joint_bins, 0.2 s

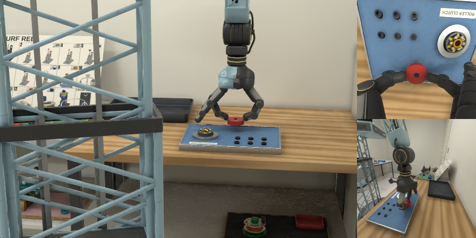R joints 59 76 11 90 -37 17 -91, 476 -506 57, 0 0 -100, 34 94 0, 44, tips 0 -35 158, 30 116 164, 0 33 160, -30 115 165. Torso joints 839. Camera -1277 19 580, 94 -18 -28, -19 -98 -1

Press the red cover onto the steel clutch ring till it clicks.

120 118 120 149 128 114 138 49 128 129 127 128 127 128 128 126 127 128 126 130 128
